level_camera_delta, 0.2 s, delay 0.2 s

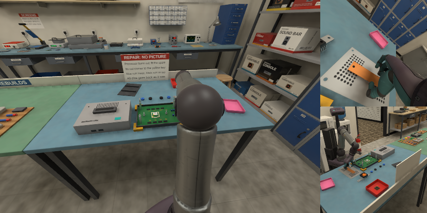R 223 445 570, 0 100 0, 99 0 13, 29, tips 16 16 107, 16 78 107, 6 43 74, -10 40 66, -22 39 60. Base. Head -24 37. Camera 1342, 0 60 80, 100 0 0

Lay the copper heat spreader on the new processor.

R500516500500500500500t501500500i500500500m500500500l501500499 B500500500
